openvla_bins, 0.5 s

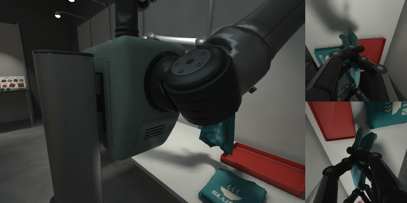R 385 37 724, 8 93 37, -79 28 -54, 3, tips 0 -7 144, 23 -10 141, 0 13 147, -23 2 146. L 307 13 827, 17 95 27, 79 -29 54, 5, tips 0 1 142, 23 8 141, 0 -21 147, -23 -9 146. Base. Camera 533, 1 -98 -22

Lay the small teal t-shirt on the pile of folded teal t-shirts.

128 128 128 128 128 128 1 128 128 128 128 128 128 128 128 128 128 128 128 128 128 128 128 128 128 0 128 128 128 128 128 128 128 128 128 128 128 128 120 25 139
